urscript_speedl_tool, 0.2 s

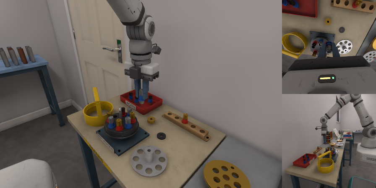R 0 272 501, 1 100 1, 82 0 -57, 19. Base. Camera 1243, -1 47 88, 100 1 0

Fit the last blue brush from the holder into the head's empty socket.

speedl(in_tool([-0.110, -0.193, 0.018, -0.01, -0.01, 0.52]), a=5)
rq_move(226)
set_base([0.000, 0.000, 0.00])
